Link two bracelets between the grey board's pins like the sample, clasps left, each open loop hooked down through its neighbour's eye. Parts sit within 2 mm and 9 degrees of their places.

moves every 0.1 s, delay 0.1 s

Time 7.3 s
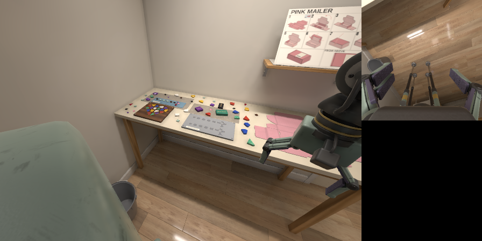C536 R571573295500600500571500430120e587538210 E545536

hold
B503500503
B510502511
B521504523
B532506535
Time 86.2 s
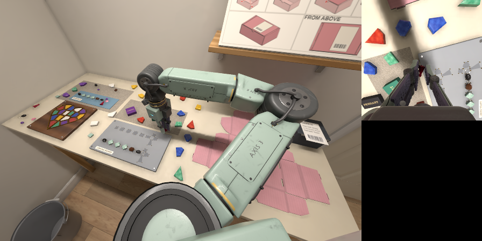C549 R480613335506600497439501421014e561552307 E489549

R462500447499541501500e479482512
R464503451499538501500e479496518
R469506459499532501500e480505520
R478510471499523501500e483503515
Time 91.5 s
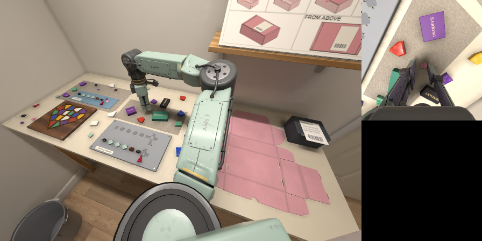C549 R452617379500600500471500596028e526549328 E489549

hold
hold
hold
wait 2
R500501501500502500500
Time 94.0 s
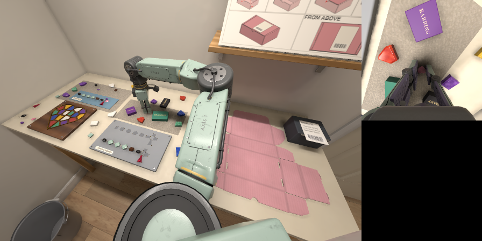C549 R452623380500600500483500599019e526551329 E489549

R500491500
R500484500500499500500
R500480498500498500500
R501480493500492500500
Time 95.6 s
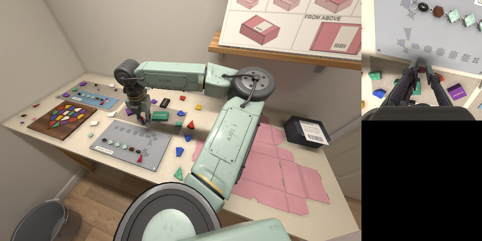C549 R459612344500600501400500501019e545549319 E489549

R507501464499461500500
R506500465499462499500
R506500464499461499500
R506500464499461500500
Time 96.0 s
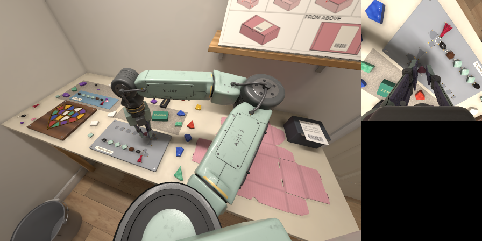C549 R461612329500600501415501447019e551553316 E489549

R506501465499462500500e509516498
R505504468500465500500
R505508472499469500500
R503511481499478500500
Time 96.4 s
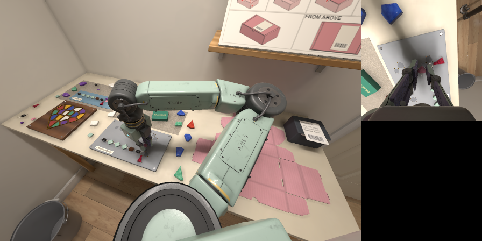C549 R464613315500600501453501412019e554558315 E489549

R502511488499487499500
R501510494500494499500
R500507498500498500500
R500504500
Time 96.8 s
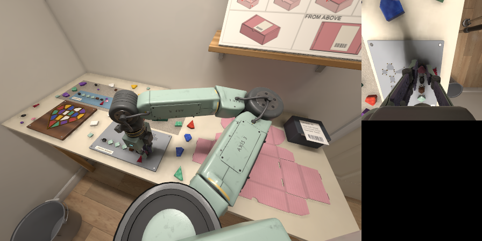C549 R465617310500600501469501405019e555562316 E489549

hold
hold
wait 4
R500501500
hold
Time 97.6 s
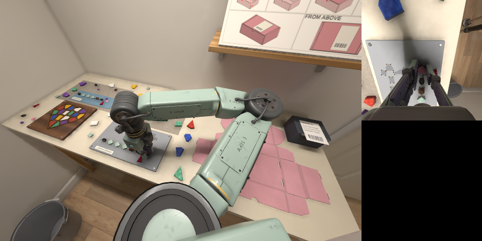C549 R465618310500600500470500405019e555562316 E489549

R500502500
R500503500
R500503500
R500502500
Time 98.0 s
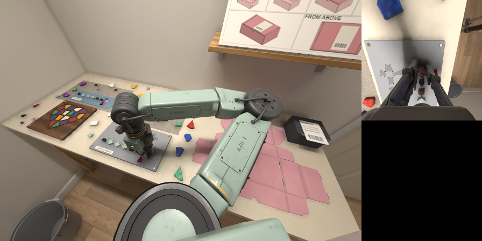C549 R465619310500600500470500405019e555563316 E489549

R500501500500501500500
hold
hold
R500501500500500500504
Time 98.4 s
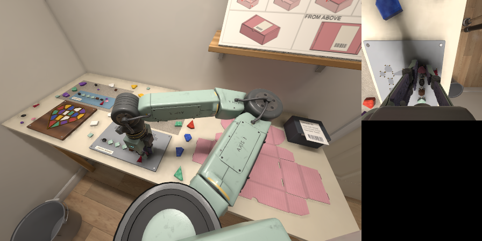C549 R465619310500600500469500405019e555563316 E489549

hold
hold
hold
R500500500
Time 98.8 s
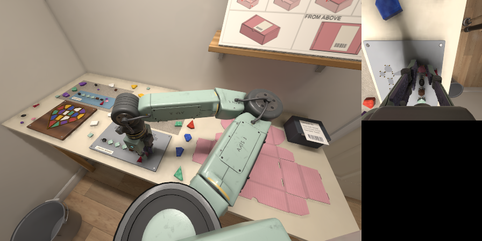C549 R465619310500600500469500405023e555563316 E489549

R500497500
R500493500
R500488500
R500485500
R500486500
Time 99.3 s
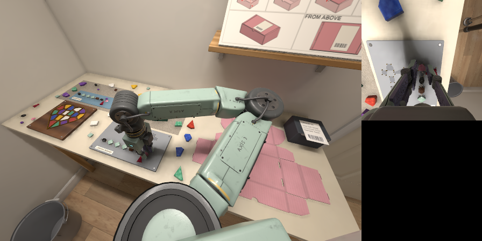C549 R465617310500600500469500405023e555562316 E489549

R500490500
R500495500
hold
hold
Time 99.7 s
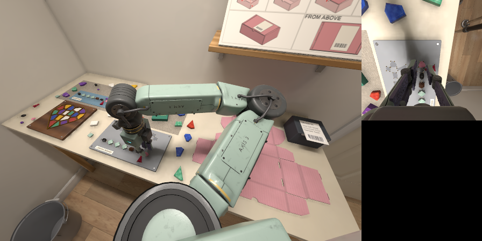C549 R465612310500600500469500405023e555559315 E489549

hold
B501502500
B503506500
R500500501 B506511500
B509516500
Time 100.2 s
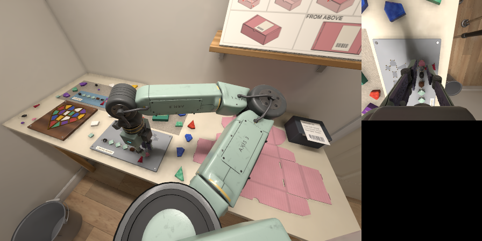C549 R465612310500600500469500405023e555559315 E489549

B512521500
B514526500
B516529500
B518532500
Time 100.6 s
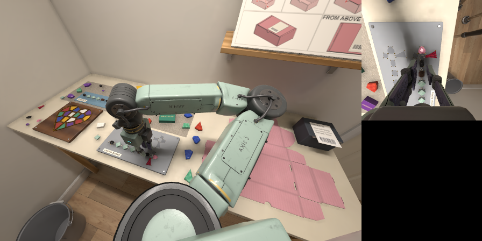C549 R465612310500600500469500405023e557559315 E489549

B520535500
B521538500
B522542500
B523543500
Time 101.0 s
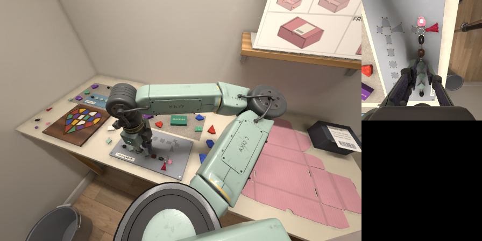C549 R465612310500600500469500405023e557560314 E489549

B524544500
B525545500
B525545500
B525545500
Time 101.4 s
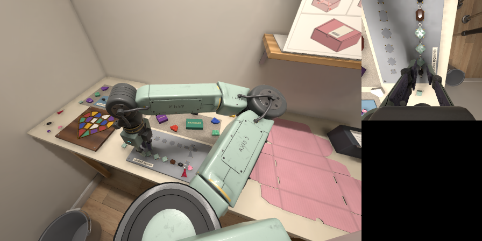C549 R465612310500600500469500405023e558559314 E489549

B525544500
B524544500
B524543500
B522541500
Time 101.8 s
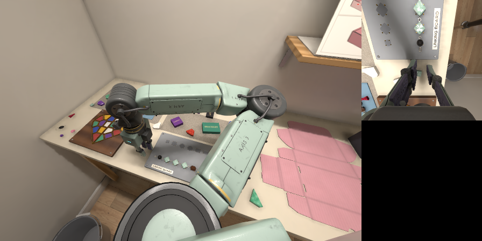C549 R465612310500600500469500405023e557559314 E489549

B521537500
B519534500
B517531500
B515528500
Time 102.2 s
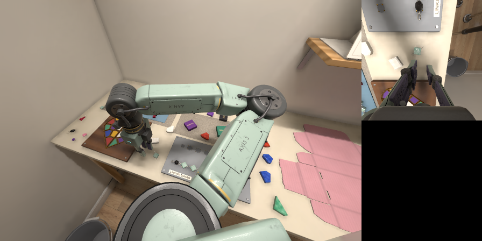C549 R465612310500600500469500405023e557559315 E489549

B513524500
B511520500
B508514500
B505510500
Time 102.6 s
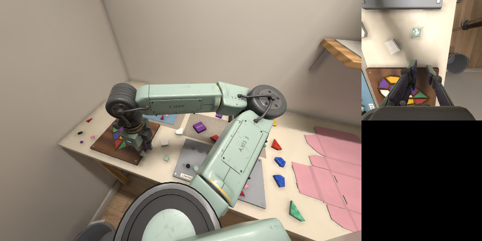C549 R465612310500600500469500405023e556559315 E489549

B503505500
hold
hold
hold
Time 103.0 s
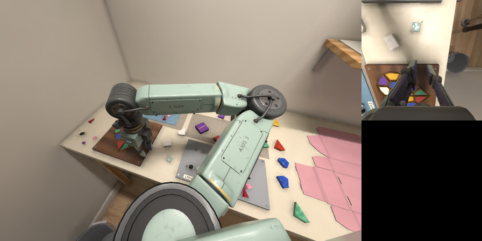C549 R465612310500600500469500405023e555559315 E489549

hold
hold
hold
R499500506500503500500
R498500514500508500500
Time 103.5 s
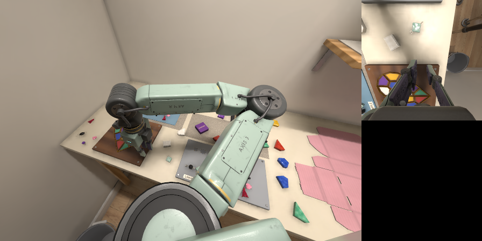C549 R465612310500600500468500405023e555560315 E489549

R495500528500515500500
R493500540500522500500
R491499552500528500500
R490499558500532500500
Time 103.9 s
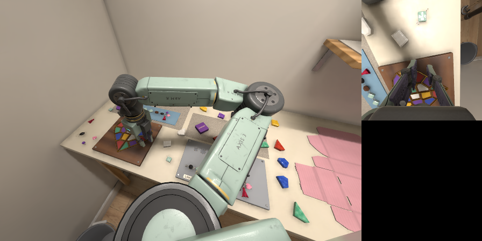C549 R463612324500600500446500416023e553558316 E489549

R490500561501534500500
R489500562501534500500
R489500563501534500500e476498515
R489499562501534500500e475500515
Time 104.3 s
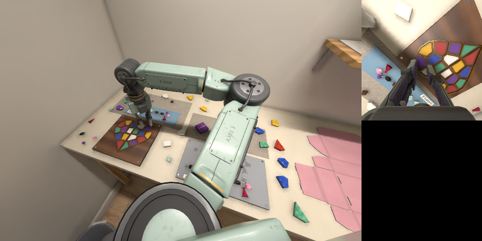C549 R458612349500600499413500451023e545555321 E489549

R490500562502534500500
R489499562502534500500
R489499563502535500500
R489500563501535501500
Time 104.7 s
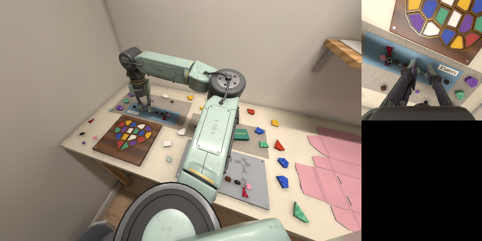C549 R453612374500600499400500497023e533555327 E489549

R489500563501534501500
R489501561501533500500
R489503557502532500500
R490505549502527500500
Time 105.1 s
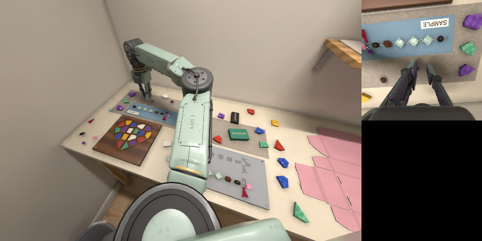C549 R449612400500600499410500544023e513557334 E489549

R493508536502520500500
R495510523501513500500
R498509512501507500500
R499506505
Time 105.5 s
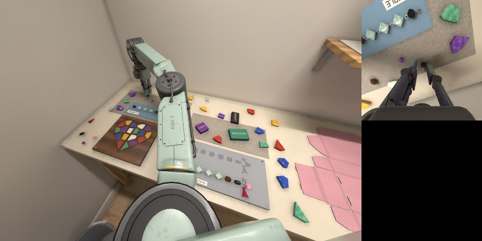C549 R446615413499600499425500566023e494561336 E489549

R500503501
R500501500
hold
hold
